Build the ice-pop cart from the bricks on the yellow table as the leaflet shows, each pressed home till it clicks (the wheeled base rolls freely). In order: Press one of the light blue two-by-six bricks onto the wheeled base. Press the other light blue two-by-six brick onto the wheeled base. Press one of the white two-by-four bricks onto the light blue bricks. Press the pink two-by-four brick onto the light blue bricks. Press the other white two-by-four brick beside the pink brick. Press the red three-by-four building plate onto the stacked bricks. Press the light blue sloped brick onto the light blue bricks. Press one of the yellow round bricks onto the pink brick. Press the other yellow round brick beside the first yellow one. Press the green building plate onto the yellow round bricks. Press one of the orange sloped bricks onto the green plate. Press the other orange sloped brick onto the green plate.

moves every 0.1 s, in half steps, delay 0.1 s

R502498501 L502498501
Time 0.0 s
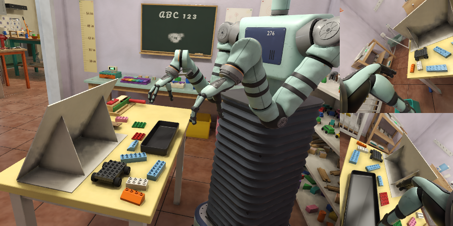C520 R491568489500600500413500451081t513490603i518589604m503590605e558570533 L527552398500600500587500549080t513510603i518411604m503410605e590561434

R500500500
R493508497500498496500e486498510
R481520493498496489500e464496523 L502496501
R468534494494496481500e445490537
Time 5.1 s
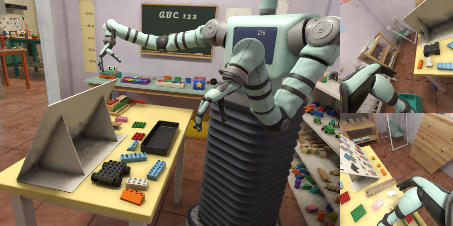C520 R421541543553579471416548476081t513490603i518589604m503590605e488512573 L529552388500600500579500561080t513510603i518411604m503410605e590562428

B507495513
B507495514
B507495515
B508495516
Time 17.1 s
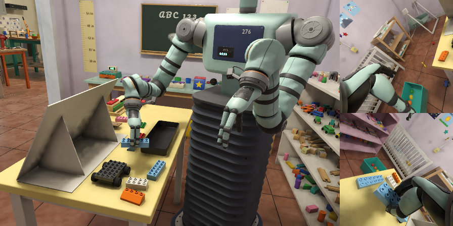C520 R471583427500600500503500400026t513520604i518558605m503558605e483561516 L537552370500600500561500580080t513510603i518411604m503410605e584561424

R477394476500552500500e481486437
R474398473500554500500e483480425
R471402470502558501500e486476413
R468406466502560501500e495470402
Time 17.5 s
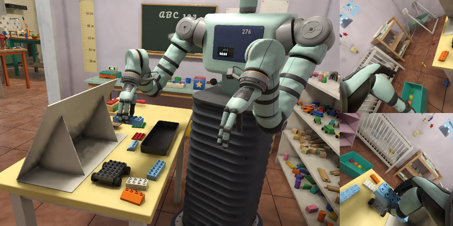C520 R465561421501600500463500407026t513520604i518558605m503558605e479557501 L537552369500600500561500580080t513510603i518411604m503410605e585561424

R467410464499560502500e504466394
R460418459499560502500
R457438456502560501500e503452407
R465496463502562501500e500470451
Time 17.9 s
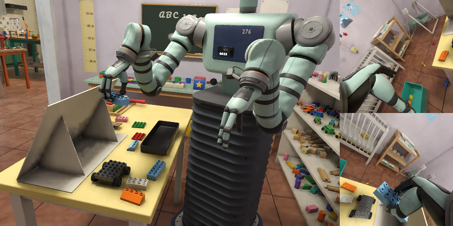C520 R456543413501600500426501433026t513520604i518558605m503558605e480549479 L537552369500600500561500580080t513510603i518411604m503410605e584562424

R477558476501562503500e498494493
R487592489501560503500e507512509
R497602497499556502500
R502608501499554502500
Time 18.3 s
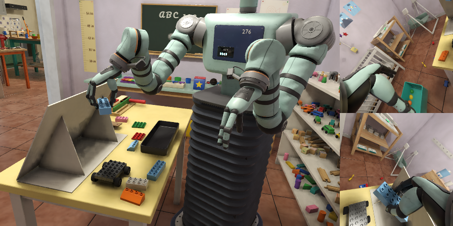C520 R451556408501600500403501474026t513520604i518558605m503558605e483550478 L537552369500600500561500580080t513510603i518411604m503410605e584562424

R502610501499552502500
R504610501499546502500e520508497
R504606501500538500500e513502494
R501594503500528500500e508498490
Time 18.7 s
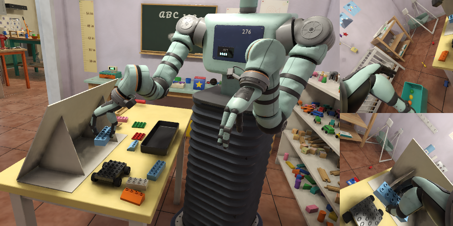C520 R452581407500600500401500511026t513520604i518558605m503558605e488552477 L537552369500600500561500580080t513510603i518411604m503410605e584561424

R501578503500520500500e505496491
R503558503500512500500e500496494
R503538503e499498497
R501518503
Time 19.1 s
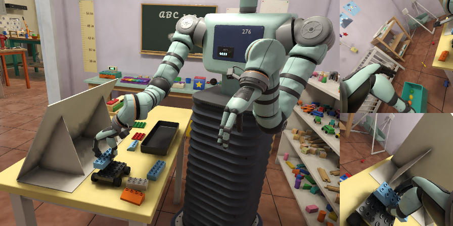C520 R452597408500600500403500525026t513520604i518558605m503558605e489552476 L537552369500600500561500580080t513510603i518411604m503410605e584562424

hold
R501498503
hold
hold
R502502501
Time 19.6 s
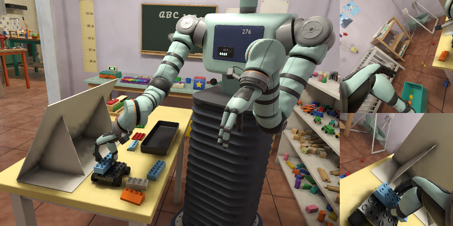C520 R452598408500600500403500524026t513520604i518558605m503558605e489552476 L537552369500600500561500580080t513510603i518411604m503410605e584562424

R503506503
R503504503
R501502503
hold
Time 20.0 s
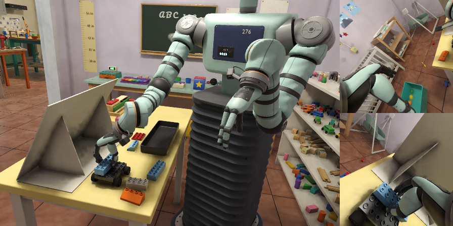C520 R452600408500600500403500524026t513520604i518558605m503558605e489552476 L537552369500600500561500580080t513510603i518411604m503410605e584562424

R502500501
R502502501
R502504501
R501504503
